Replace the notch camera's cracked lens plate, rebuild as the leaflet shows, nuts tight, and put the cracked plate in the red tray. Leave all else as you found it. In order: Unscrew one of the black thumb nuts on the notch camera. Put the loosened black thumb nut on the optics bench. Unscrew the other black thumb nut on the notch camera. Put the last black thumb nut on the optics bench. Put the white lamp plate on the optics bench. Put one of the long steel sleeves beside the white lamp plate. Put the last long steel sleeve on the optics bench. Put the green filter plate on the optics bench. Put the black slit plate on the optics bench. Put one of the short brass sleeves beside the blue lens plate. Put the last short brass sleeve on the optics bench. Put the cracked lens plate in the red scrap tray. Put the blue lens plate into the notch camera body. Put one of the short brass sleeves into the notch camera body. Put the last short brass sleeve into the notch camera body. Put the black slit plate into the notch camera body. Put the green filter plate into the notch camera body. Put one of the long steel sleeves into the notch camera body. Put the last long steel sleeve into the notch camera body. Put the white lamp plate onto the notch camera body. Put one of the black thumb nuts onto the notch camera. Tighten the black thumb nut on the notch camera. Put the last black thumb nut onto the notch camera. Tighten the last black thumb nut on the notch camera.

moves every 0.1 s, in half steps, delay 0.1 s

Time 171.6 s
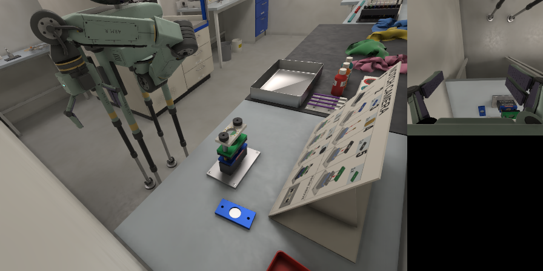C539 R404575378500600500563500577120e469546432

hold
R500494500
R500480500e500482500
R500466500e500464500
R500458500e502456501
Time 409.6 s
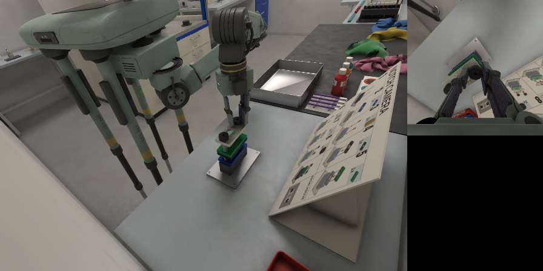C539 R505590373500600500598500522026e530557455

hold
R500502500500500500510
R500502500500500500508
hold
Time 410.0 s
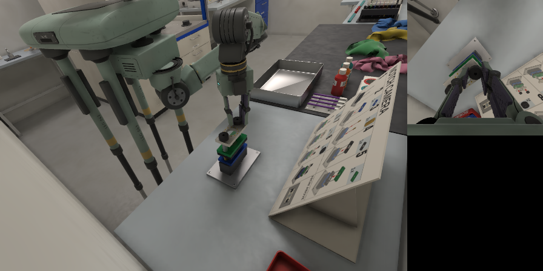C539 R505590373500600500598500520027e531558455

R500500500500498500500
R500500500500490500500
R500500500500450500500e481466516
R500498500500408500500
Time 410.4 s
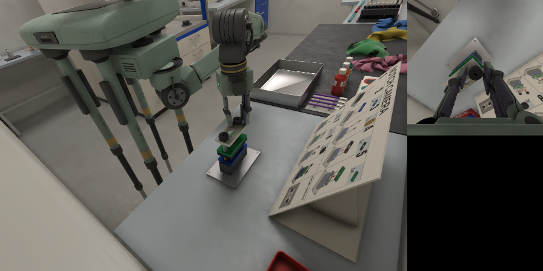C539 R506591373500600500597500522035e530558455

R500498500500386500500
R500500500500382500500e475464514
R500500500500382500500e492490503
R501500498500382500500e499498502
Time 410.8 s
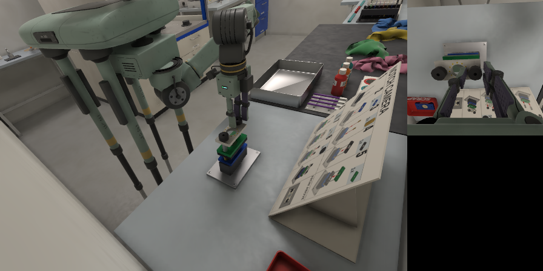C539 R505590373500600500555500584035e523547460

R500498500500382500500e499498502
R500500500500380500500e503504499
R500500500500380500500e507510499
R500500500500382500500e505508498
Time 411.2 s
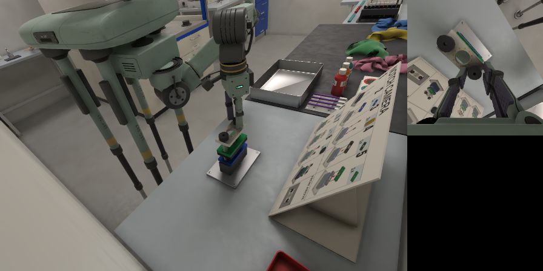C539 R505590373500600500471500596035e523547460

R500500500500380500500e503504499
R500500500500380500500e500500500
R502500501500380500500e499498502
R502500501500382500500e497496501
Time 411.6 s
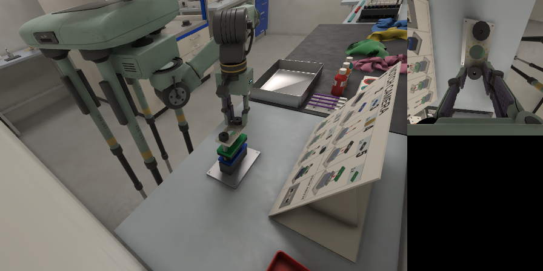C539 R505590373500600500408500539035e524547459

R500500500500380500500e497496501
R500500500500380500500e497498501
R500500500500380500500e498498499
R500500500500382500500e501502498
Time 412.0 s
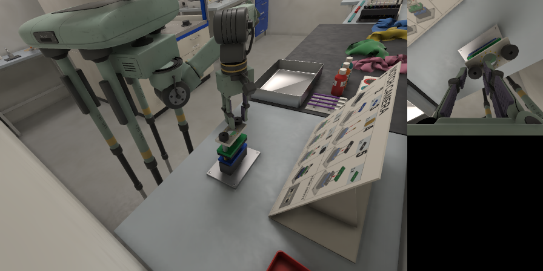C539 R506590373500600500416500446035e523547460

R500500500500380500500e501502498
R500500500500382500500e499500497
R500498500500382500500e504504495
R500500500500382500500e506508496
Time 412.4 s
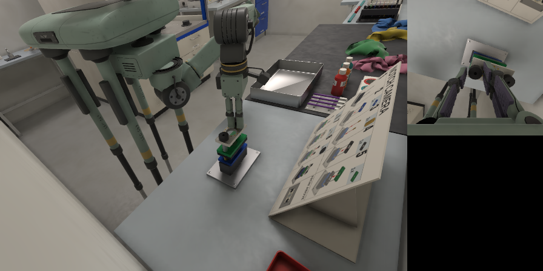C539 R506590373500600500478500402035e523547460

R501500498500382500500e495492502
R500500500500390500488e490488503
R500498500500428500500
Re500500500
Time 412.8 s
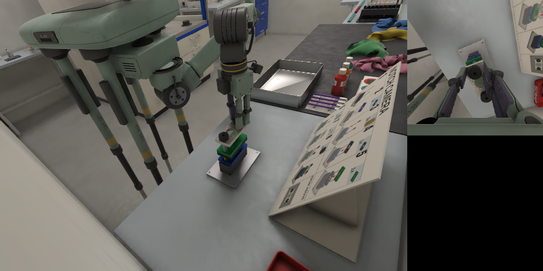C539 R506590373500600500558500419035e523546460

R500500500500496500500
hold
hold
R500502500500508500495
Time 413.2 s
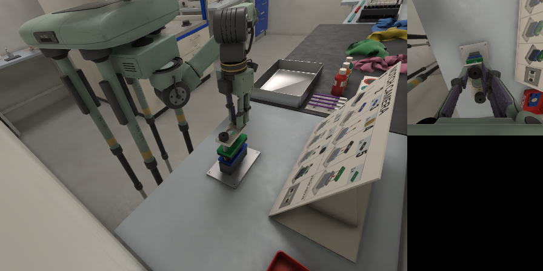C539 R506590373500600500568500426027e523546460

R500502500500550500500
R500502500500596500500e541560474
R500502500500616500500e540562471
R500502500500622500500e523538481
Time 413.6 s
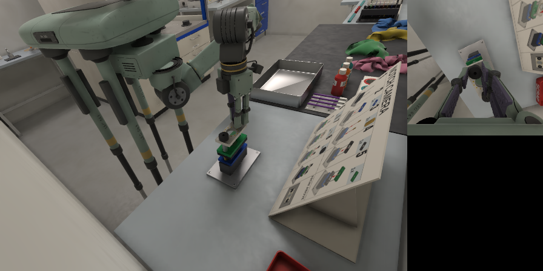C539 R506590373500600500538500407026e527552458

R500502500500622500500e507512492
R500502500500622500500e502502496
R500502500500624500500e501502498
R500502500500624500500e500502500
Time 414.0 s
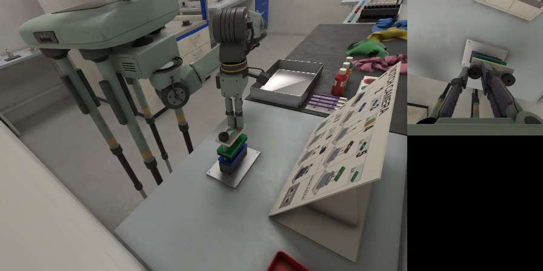C539 R506590373500600500453500412026e530557455

R500502500500624500500e497496501
R500502500500622500500e497496501
R500502500500622500500e500500500
R500502500500624500500e503504499
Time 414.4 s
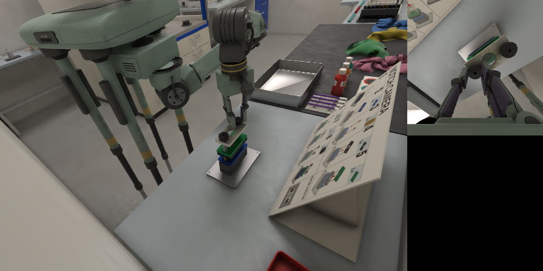C539 R506590373500600500400500493026e530557455

R500502500500624500500e503506497
R500502500500622500500e502504496
R500502500500620500500e500500500
R500502500500622500500e499498502
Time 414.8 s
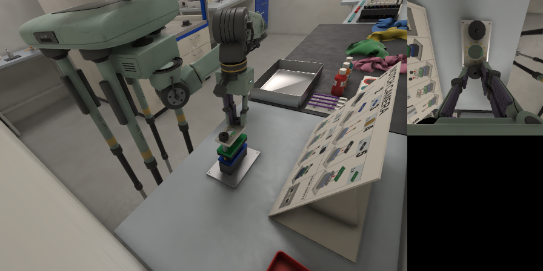C539 R506590373500600500425500566026e530557455

R500502500500620500500e499500502
R500502500500624500500e500502500
R500502500500624500500e496494505
R500502500500622500500e496492505
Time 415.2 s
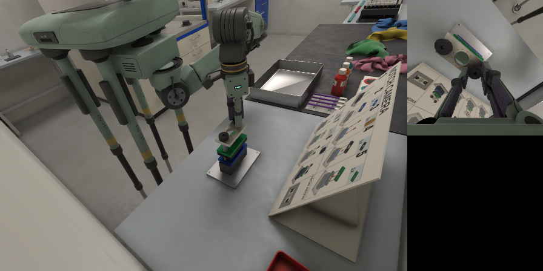C539 R506590373500600500505500600026e530557455

R500502500500624500500e497496501
R500502500500624500500e500502500
R500502500500620500500e506510496
R500502500500612500500e518532483
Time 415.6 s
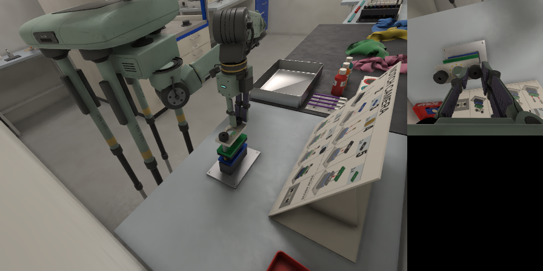C539 R506590373500600500581500558026e530556456

R500502500500572500500
R500502500500528500500
hold
hold
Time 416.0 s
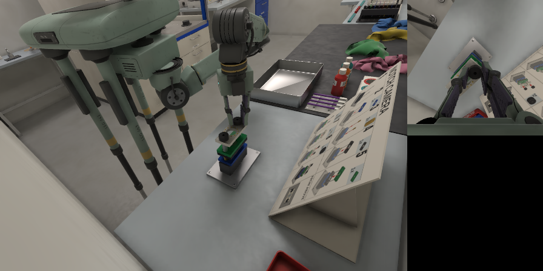C539 R506590373500600500600500508026e532561453

R500502500500500500510
R500502500500500500508
hold
hold
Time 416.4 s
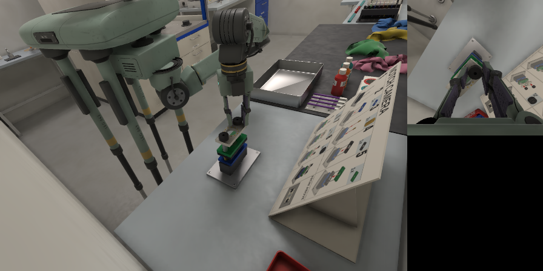C539 R506590373500600500600500507034e532561453

R500500500500492500500
R500500500500450500500
R500500500500406500500e466440531
R500498500500384500500
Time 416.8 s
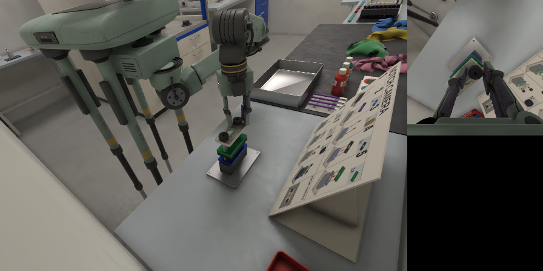C539 R506591373500600500598500522034e531559454

R500498500500378500500e463442528
R500500500498378499500e479470513
R500500500498378499500e491488507
R500500500500378500500e497496503
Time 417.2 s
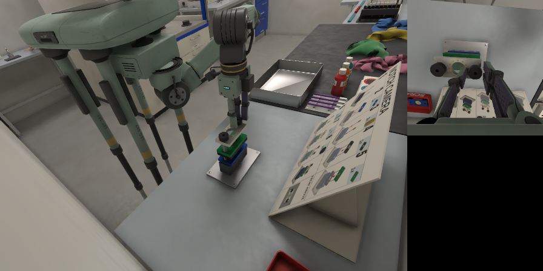C539 R506590373500600500546500589034e524547459

R500500500500380500500e497498501
R500500500500382500500e497498501
R500500500500378500500e502502501
R500500500500380500500e505506498
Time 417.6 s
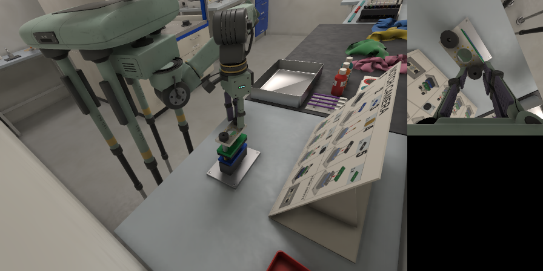C539 R506590373500600500459500591034e523546460

R500500500500382500500e504506500
R500500500500378500500e502502501
R500500500500378500500e500500500
R500500500500378500500e497498501
